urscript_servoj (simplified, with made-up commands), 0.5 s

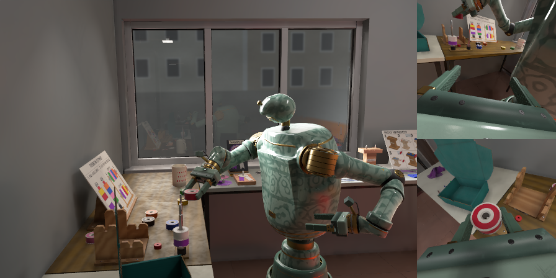R joints 75 5 -63 105 53 -98 -101, 560 102 1045, 72 43 -54, 51 -86 0, 59. L joints -66 5 50 137 164 -93 103, 148 285 943, 62 -77 -15, -78 -63 -4, 110. Torso joints 275. Base. Camera 875 1218 1419, -32 -94 -14, -94 33 -2
right: servoj([1.3076, 0.0952, -1.1012, 1.8261, 0.9297, -1.7079, -1.7686])
right: rq_move(119)
left: servoj([-1.1565, 0.0908, 0.8807, 2.3828, 2.8552, -1.6174, 1.7942])
left: rq_move(0)
set_torso([0.275])
set_base([0.000, 0.000, 0.0000])

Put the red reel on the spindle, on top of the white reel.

right: servoj([1.3357, 0.0448, -1.1040, 1.5877, 0.8557, -1.4858, -1.9326])
right: rq_move(127)
left: servoj([-1.1592, 0.0894, 0.8832, 2.3852, 2.8587, -1.6185, 1.7938])
set_torso([0.274])
set_base([0.000, 0.000, -0.0001])
